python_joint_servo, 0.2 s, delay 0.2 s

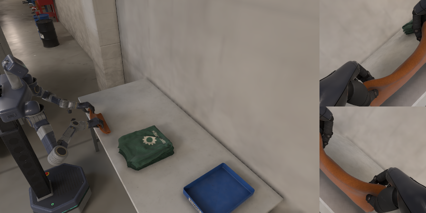R joints 76 64 -122 123 -14 -43 77, 465 -152 84, 46 13 -88, 85 23 48, 2, tips 18 40 123, 26 57 126, 3 57 125, -13 51 121, -27 52 109. L joints 57 43 -113 120 -17 -62 66, 464 54 86, 46 -12 -88, -85 22 -48, 2, tips 14 -38 123, 20 -56 126, 3 -54 126, -13 -48 121, -27 -49 109. Torso joints 551. Base. Camera 215 -1534 1231, 41 70 -59, 86 -51 -1
right.servo_j([1.324, 1.113, -2.130, 2.144, -0.240, -0.757, 1.348])
right.gripper.move(0.002)
right.move_thumb(0.018, 0.040, 0.123)
right.move_index(0.026, 0.057, 0.126)
right.move_middle(0.003, 0.057, 0.125)
right.move_ring(-0.013, 0.051, 0.121)
right.move_little(-0.027, 0.052, 0.109)
left.servo_j([1.001, 0.758, -1.965, 2.092, -0.303, -1.078, 1.149])
left.gripper.move(0.002)
left.move_thumb(0.014, -0.038, 0.123)
left.move_index(0.020, -0.056, 0.126)
left.move_middle(0.003, -0.054, 0.126)
left.move_ring(-0.013, -0.048, 0.121)
left.move_little(-0.027, -0.049, 0.109)
torso.move(0.551)
base.move(0.000, 0.000, 0.000)

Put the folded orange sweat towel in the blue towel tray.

right.servo_j([1.185, 1.286, -1.950, 2.158, 0.065, -0.821, 1.303])
right.gripper.move(0.000)
right.move_thumb(0.019, 0.071, 0.107)
right.move_index(0.020, 0.037, 0.117)
right.move_middle(0.005, 0.047, 0.121)
right.move_ring(-0.013, 0.050, 0.121)
left.servo_j([0.854, 0.844, -1.709, 2.104, -0.039, -1.173, 1.028])
left.gripper.move(0.000)
left.move_thumb(0.020, -0.071, 0.107)
left.move_index(0.019, -0.034, 0.117)
left.move_middle(0.005, -0.043, 0.121)
left.move_ring(-0.013, -0.047, 0.121)
